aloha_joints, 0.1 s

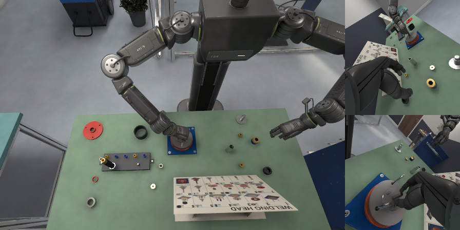R joints 65 66 -101 108 107 -38 -68, 382 -213 90, 0 1 -100, 3 100 1, 11, tips 13 23 105, 13 56 106, 5 37 62, -9 34 55, -18 33 49. L joints 73 71 -90 115 103 -47 -43, 426 217 201, 0 0 -100, -25 97 0, 43, tips 13 -12 104, 20 -68 105, 5 -67 105, -9 -34 56, -18 -32 50. Torso joints 766. Base. Camera 700 -251 936, -46 -1 -89, 3 100 -2
[1.274, 1.247, -1.579, 2.001, 1.794, -0.821, -0.749, 0.53, 0.013, -0.012, 0.104, 0.020, -0.068, 0.105, 0.005, -0.067, 0.105, -0.009, -0.034, 0.056, -0.018, -0.032, 0.050, 1.129, 1.158, -1.767, 1.879, 1.876, -0.657, -1.179, 0.14, 0.013, 0.023, 0.105, 0.013, 0.056, 0.106, 0.005, 0.037, 0.062, -0.009, 0.034, 0.055, -0.018, 0.033, 0.049, 0.766, 0.000, 0.000, 0.000]

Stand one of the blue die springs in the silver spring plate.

[1.274, 1.248, -1.579, 2.002, 1.794, -0.822, -0.748, 0.54, 0.013, -0.012, 0.104, 0.020, -0.068, 0.105, 0.005, -0.067, 0.105, -0.009, -0.034, 0.056, -0.018, -0.033, 0.050, 1.213, 1.198, -1.793, 1.935, 1.884, -0.691, -1.137, 0.14, 0.013, 0.022, 0.105, 0.013, 0.057, 0.106, 0.005, 0.037, 0.062, -0.009, 0.034, 0.056, -0.018, 0.033, 0.049, 0.765, 0.000, 0.000, 0.000]
